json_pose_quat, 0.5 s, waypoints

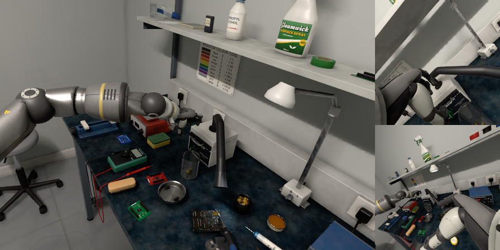R 519 -162 355, -4 90 -44, 100 4 -2, 81, tips 13 -10 103, 18 89 104, 3 90 105, -11 90 102, -24 88 86. L 876 260 220, 36 4 -93, -93 -1 -36, 32, tips 13 -9 93, 13 -71 94, 6 -37 62, -8 -34 55, -18 -33 50. Camera 410 -266 646, 56 66 -50, 80 -60 10
{"right": {"position": [0.519, -0.162, 0.355], "rotation": [0.387, -0.592, -0.608, -0.361], "gripper": 0.081, "thumb": [0.013, -0.010, 0.103], "index": [0.018, 0.089, 0.104], "middle": [0.003, 0.090, 0.105], "ring": [-0.011, 0.090, 0.102], "little": [-0.024, 0.088, 0.086]}, "left": {"position": [0.876, 0.260, 0.220], "rotation": [0.143, -0.699, 0.691, -0.117], "gripper": 0.032, "thumb": [0.013, -0.009, 0.093], "index": [0.013, -0.071, 0.094], "middle": [0.006, -0.037, 0.062], "ring": [-0.008, -0.034, 0.055], "little": [-0.018, -0.033, 0.050]}}

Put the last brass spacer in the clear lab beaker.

{"right": {"position": [0.519, -0.162, 0.356]}, "left": {"position": [0.847, 0.257, 0.261], "rotation": [0.200, -0.687, 0.679, -0.164], "gripper": 0.059, "thumb": [0.013, 0.010, 0.103], "index": [0.013, -0.089, 0.105]}}
